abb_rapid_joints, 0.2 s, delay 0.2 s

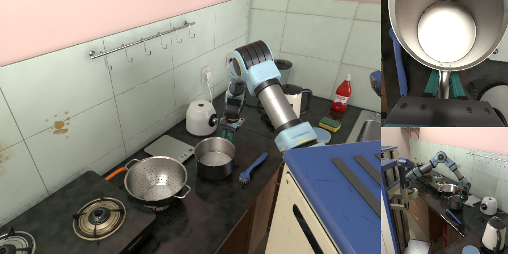R joints 71 50 -18 94 30 48 28, 261 -674 76, 13 12 -98, 73 -69 1, 20. Torso joints 741. Camera 525 290 857, -9 -83 -56, -99 12 -3
MoveAbsJ [71.2,50.5,-17.6,93.6,30.2,48.1,27.6], vmax, fine, tool0;
g_MoveTo 20.5;
Set_torso [741.5];

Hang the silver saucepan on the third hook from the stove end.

MoveAbsJ [69.0,42.4,-18.8,92.8,25.2,55.1,26.3], vmax, fine, tool0;
g_MoveTo 0.0;
